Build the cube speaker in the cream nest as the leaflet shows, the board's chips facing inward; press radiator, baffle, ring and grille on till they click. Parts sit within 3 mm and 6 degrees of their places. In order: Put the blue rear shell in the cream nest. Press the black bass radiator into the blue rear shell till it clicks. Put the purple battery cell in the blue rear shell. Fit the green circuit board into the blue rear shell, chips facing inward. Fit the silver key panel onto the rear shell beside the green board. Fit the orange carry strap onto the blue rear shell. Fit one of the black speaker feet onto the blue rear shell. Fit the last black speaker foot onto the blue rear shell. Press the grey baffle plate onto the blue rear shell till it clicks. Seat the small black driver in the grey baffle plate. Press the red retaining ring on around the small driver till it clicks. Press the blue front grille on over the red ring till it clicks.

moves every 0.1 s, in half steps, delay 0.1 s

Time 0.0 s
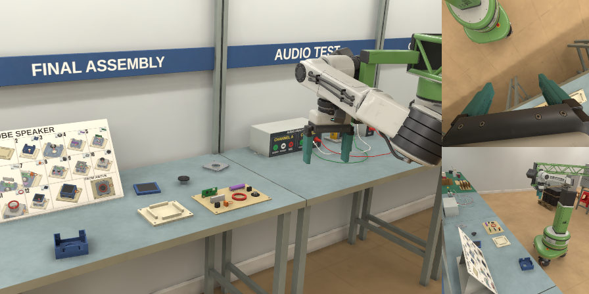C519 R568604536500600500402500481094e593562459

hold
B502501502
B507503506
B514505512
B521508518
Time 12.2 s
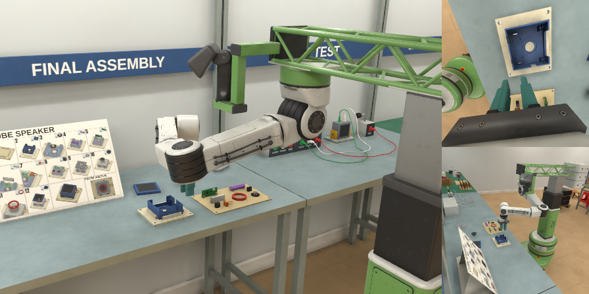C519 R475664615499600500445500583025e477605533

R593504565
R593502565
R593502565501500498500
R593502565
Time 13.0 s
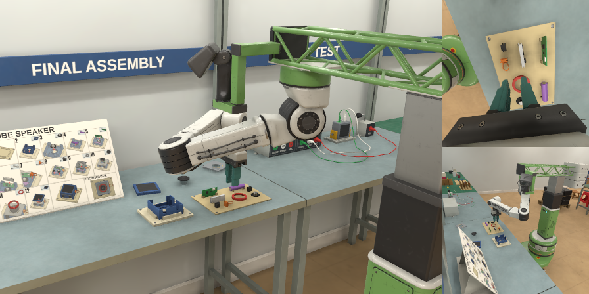C519 R512666640500600500445500583025e469615573

R586510561e519514615
R570518548e516494595
R547528531e509490560
R523534517e507502527
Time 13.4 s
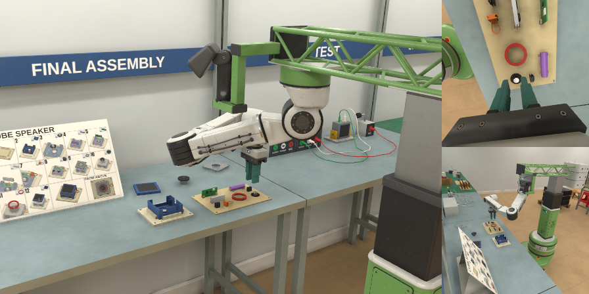C519 R531668653500600500445500583025e472618597

R511536510e508514508
R505528503
R502514500
hold
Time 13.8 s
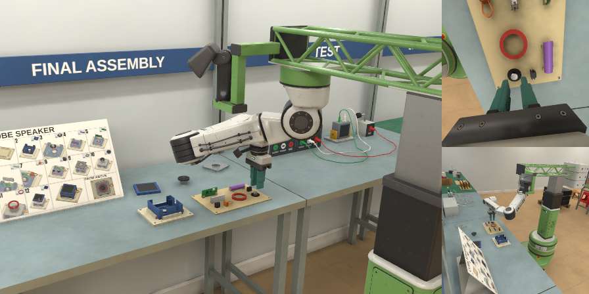C519 R536675656500600500445500583025e474619601

R498500500
R500500500
R500500500
hold
R500500498
R495510495500498500500
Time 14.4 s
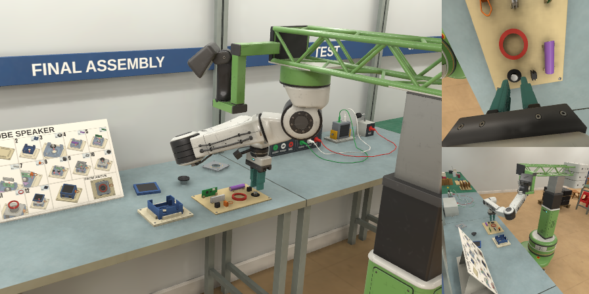C519 R536676656500600500445500583025e474619601

R492520492
R494524493
R499522496
R500516500
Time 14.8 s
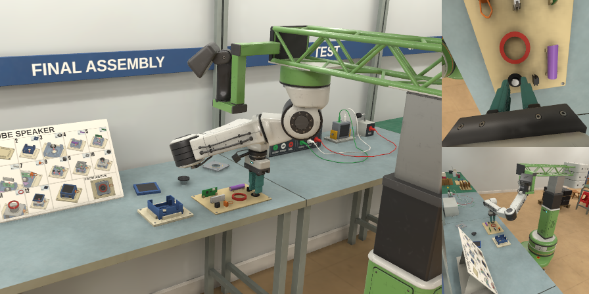C519 R534679655500600500444500583025e474621598

hold
R500502500
R500500500500500500483
hold
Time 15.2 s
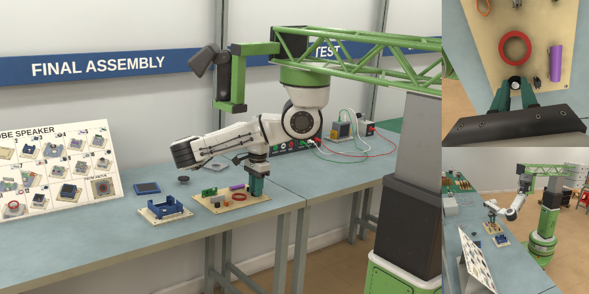C519 R534682655500600500444500583025e474622598

hold
hold
hold
hold
R500496500
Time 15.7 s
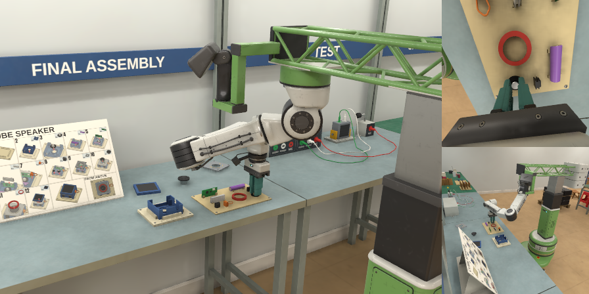C519 R534682655500600500444500583015e474622598

R500478500
R497456497
R483438490
R462434479
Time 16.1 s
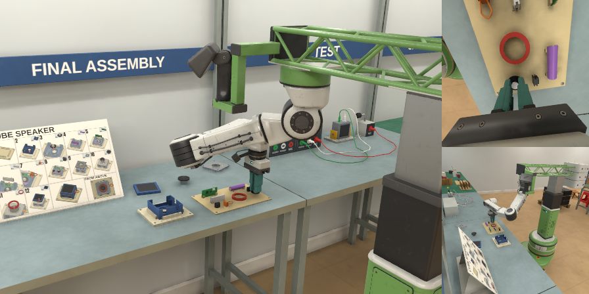C519 R534677655500600500444500583015e474620598

R433452465
R413474456
R403488452e480468389
R401492451
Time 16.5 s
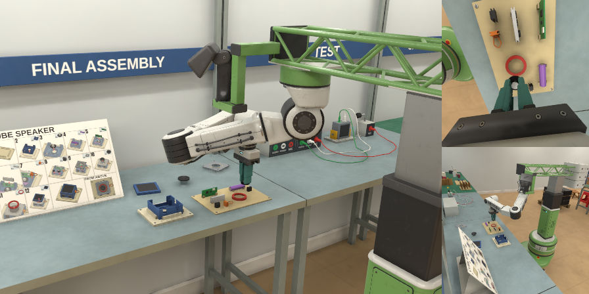C519 R521667649500600500444500583015e469613585

R400494449
R400494449
R401494451
R401492451
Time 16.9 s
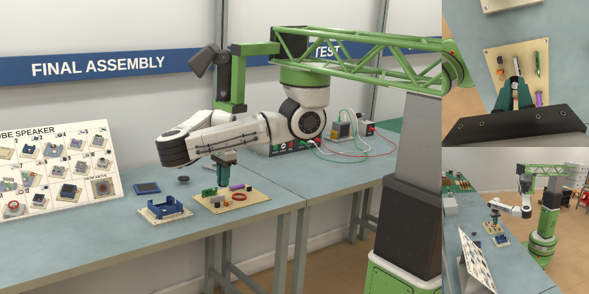C519 R501666639501600500444500583015e467608563

R402492448e514472426
R402492448
R401492451500500502500
R403494450
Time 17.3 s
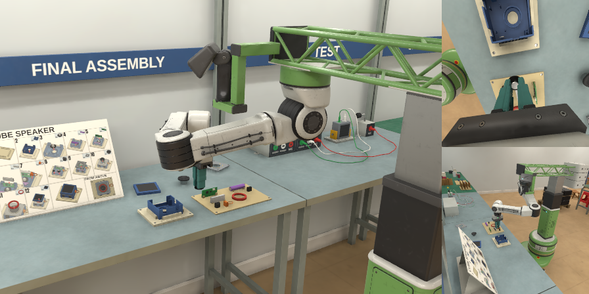C519 R480664628501600500444500583015e470603546

R403496452
R410500455e513488468
R433510465e508492482
R457522478
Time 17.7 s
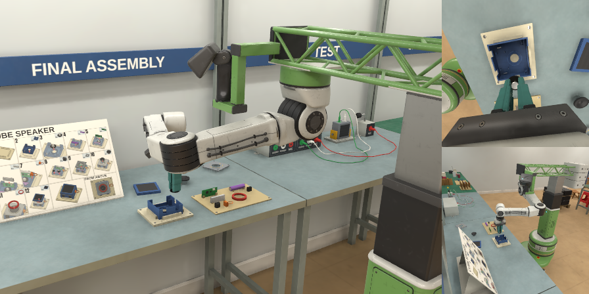C519 R460664619500600500444500583015e473601537

R476530487
R488534493
R495536497
R498536500
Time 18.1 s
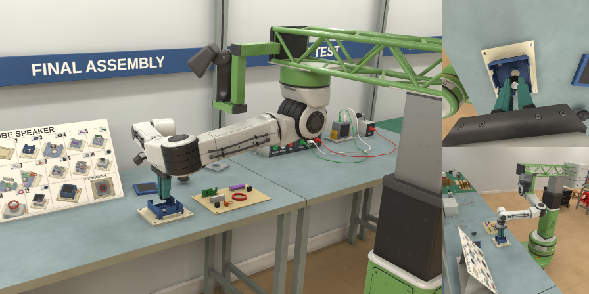C519 R453670615500600500444500583015e475603536

R500532502
R500528500
R502516500
R502506500
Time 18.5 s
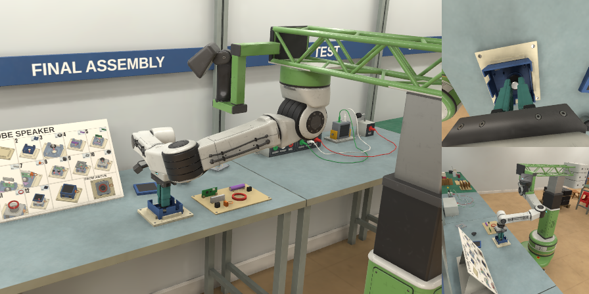C519 R453677615500600500444500583015e475607536

R500502500
hold
hold
hold
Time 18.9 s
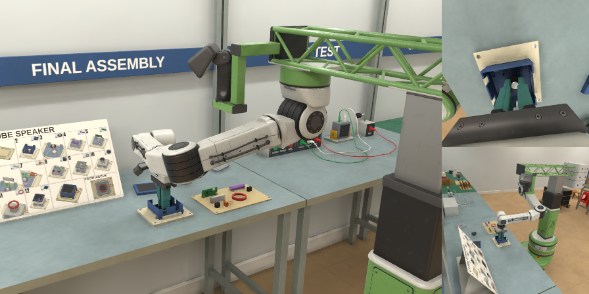C519 R453678615500600500444500583015e475607536

R500502502
R500506502
R500510500
R500510500
R500510500
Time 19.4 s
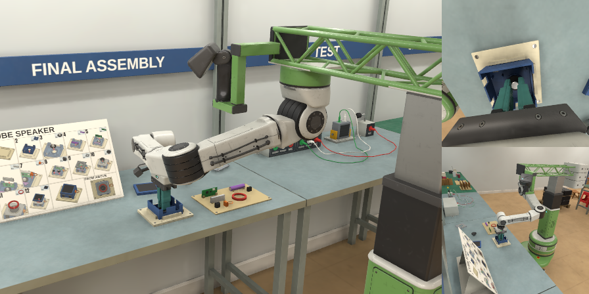C519 R453679615500600500444500583015e475608537

R500508500
R500512500
R500516500
R500520500
R500524500
R500526500
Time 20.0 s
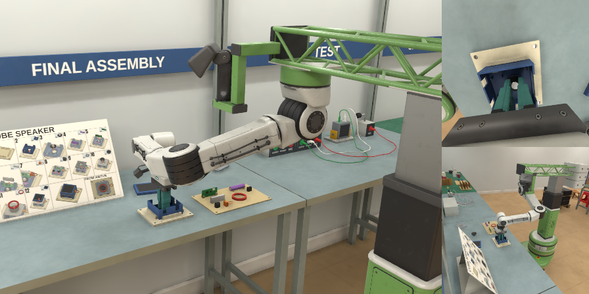C519 R453680615500600500444500583015e476609537

R500530500
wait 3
R500520500
R500514500
R500506500
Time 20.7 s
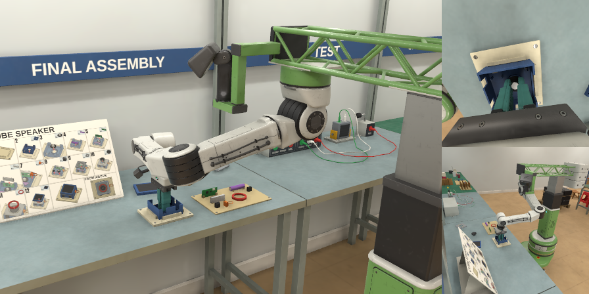C519 R453680615500600500444500583015e476609537

R500500500500500500510
R500498500500500500508
hold
hold
hold
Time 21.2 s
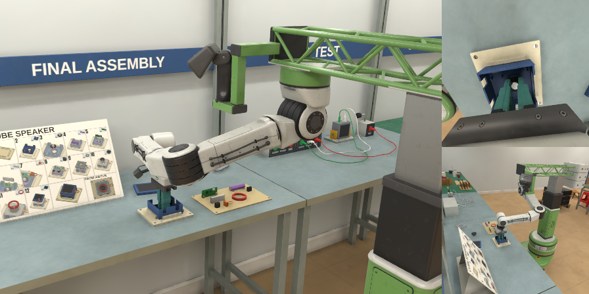C519 R453680615500600500444501583015e476609537

hold
R500496500
R500480500e496482499
R502458501500500500504
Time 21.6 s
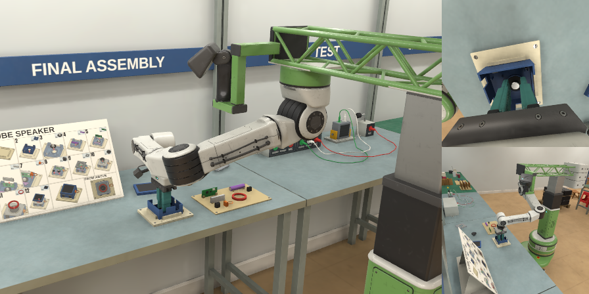C519 R453680615500600500444500583023e476609537

R508436506
R520426515
R544444536
R570472557e479486540
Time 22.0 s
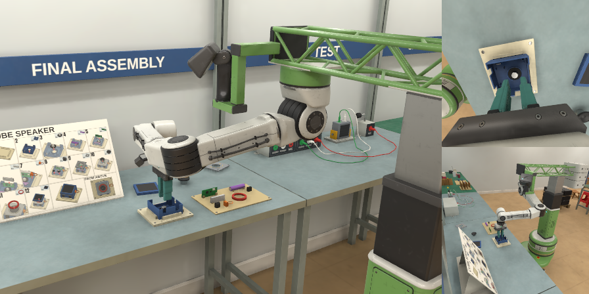C519 R455668617500600500444500583024e474602537

R581492568
R584500570
R586504571
R586502571500502500500
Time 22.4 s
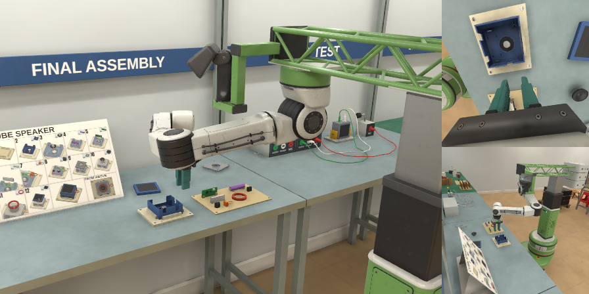C519 R468664628500600500444500583027e470602547

R586502569
R586502569e487512586
R586504569e491510593
R584504570e494506598
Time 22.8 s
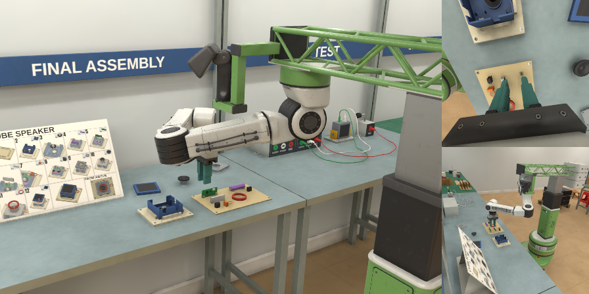C519 R489665644500600500445500583027e467605565

R584504570
R584502570
R581508566
R570514559
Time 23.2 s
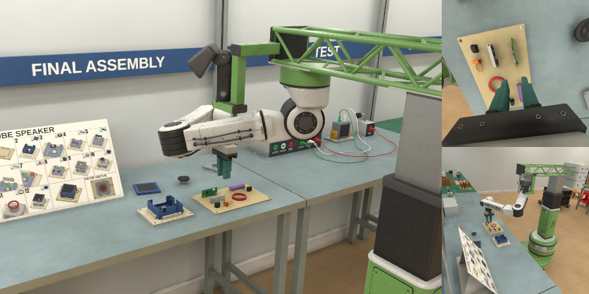C519 R506666658500600499445500583027e467607586

R550524541
R529532526
R516536513
R507532504
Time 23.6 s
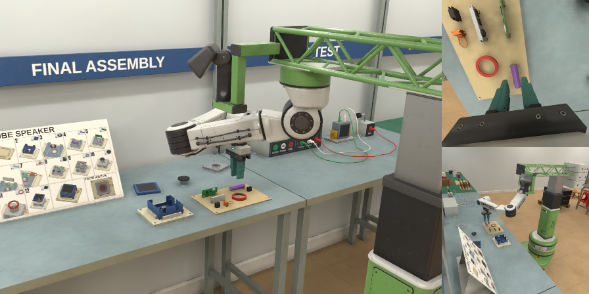C519 R517671667500600499445500583027e471612600

R502520500
R500508500
R500502500
hold
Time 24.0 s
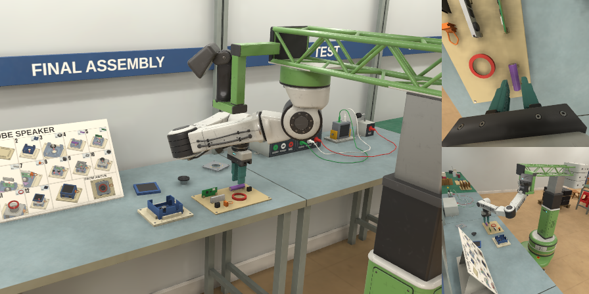C519 R518675668500600499445500583027e472614600

hold
hold
R495508497
R493516496
R495520495502500500500
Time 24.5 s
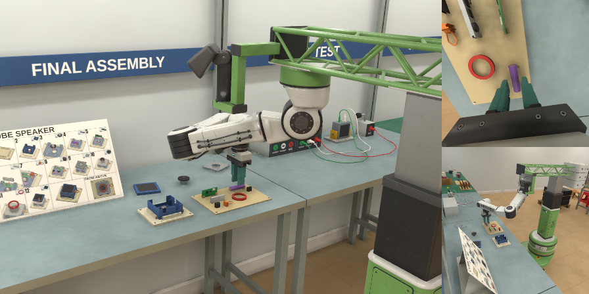C519 R518677668500600500445500583027e472615600

R498518499e500504494
R500512500
R500504500
R500502500
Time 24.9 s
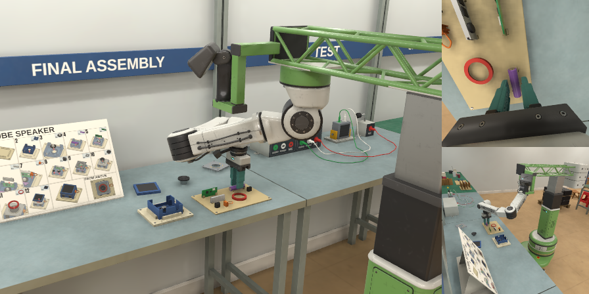C519 R517680667500600500445500583027e472616598

R500500500500500500486
hold
hold
hold
hold
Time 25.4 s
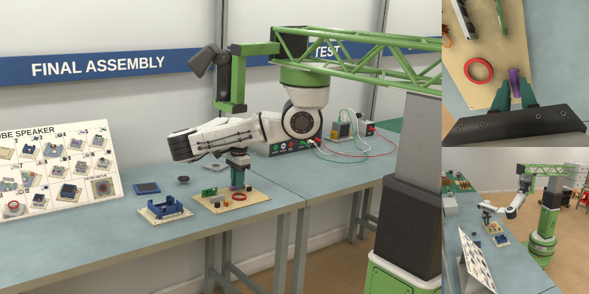C519 R517680667500600500445500583024e472616598

hold
R500496500
R500478498
R497456497
R484438485498500499500
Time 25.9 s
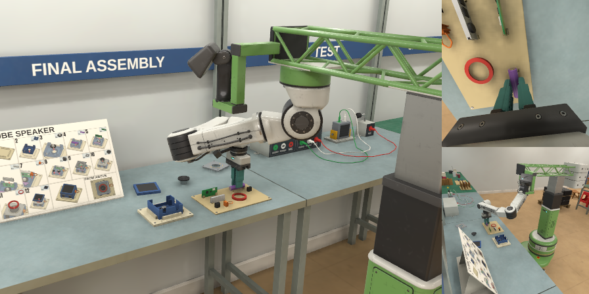C519 R517679667500600500445500583016e472615598

R467432467495500497500
R445450446493500496500
R430474429490500492500e480472414
R423488423487500491500
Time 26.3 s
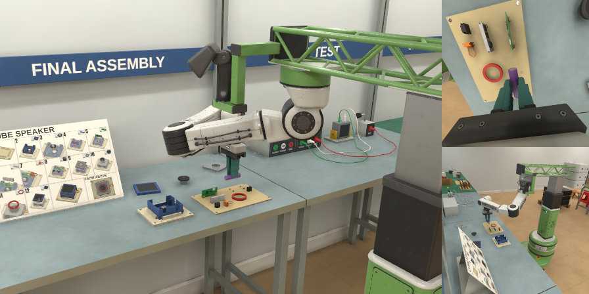C519 R511666661501600498445503583016e468609591

R420492421488500493500
R422494421488500493500
R422492421488500493500
R420492421487500491500
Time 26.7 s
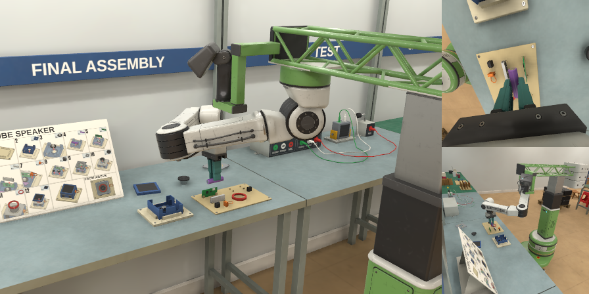C519 R496665647507599490445512583016e466605572

R420492421487500491500e505476437
R420492419488500493500e506472441
R422490421488500493500e507474447
R422490421488500493500e509484454
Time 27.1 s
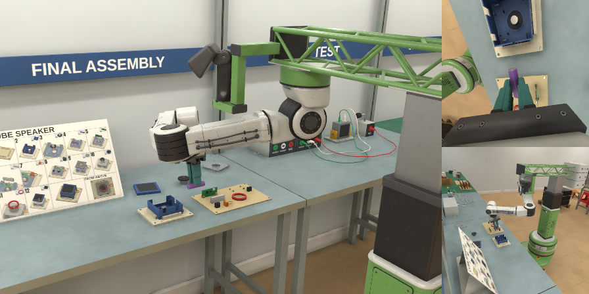C519 R477663629514597481446524581016e467601558

R423492425488500493500e509492463
R436504436490500494500e508500473
R453516452493500496500e506500482
R470526472496502499500e501496496
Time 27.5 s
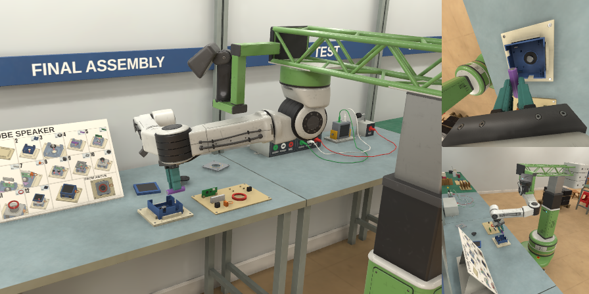C519 R462662614519594473448533579016e469599549

R484530485e500498500
R492534494
R497536497
R500534500
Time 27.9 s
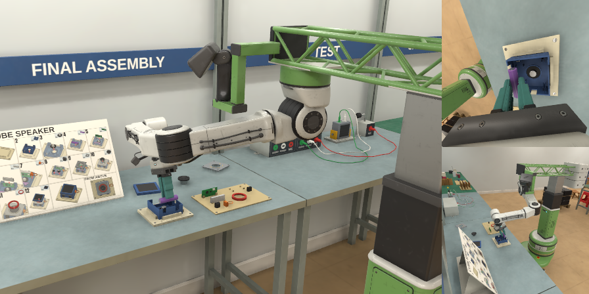C519 R457668609520594471449535578016e469600548

R502528500
R500518500
hold
hold
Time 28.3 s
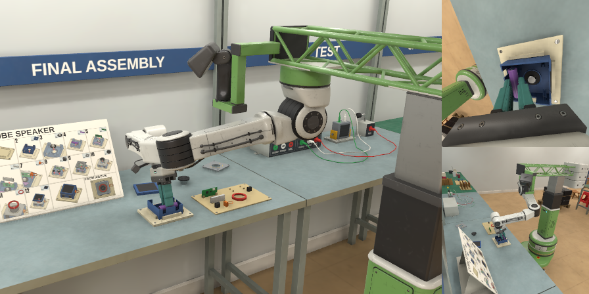C519 R457674609519594471449535578016e470603549

hold
hold
R502506500498498500500
R502512500
R502518500
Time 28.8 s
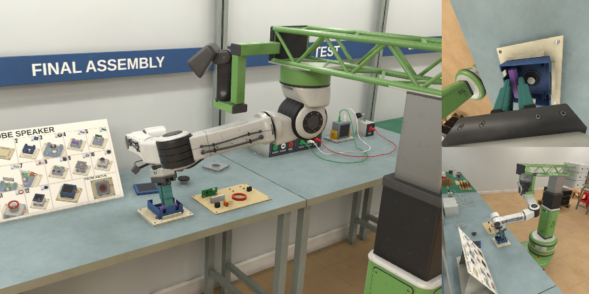C519 R457675609519594470448535578016e470604549

R502518500
R502514500
R500512500
R500514498
